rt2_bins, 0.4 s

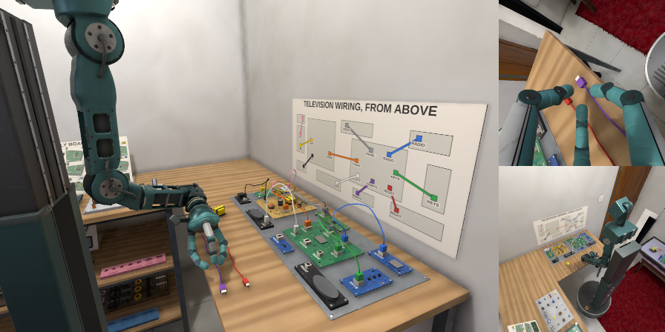R 297 -101 859, 9 -73 -68, -7 68 -73, 28, tips 0 -22 152, 19 11 152, -20 11 152. Base. Camera 236 -706 1294, 27 92 -28, 96 -29 -5

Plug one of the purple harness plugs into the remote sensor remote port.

0 130 123 124 124 127 126 206 128 128 128 128 128 128 128 128 128 128 128 127
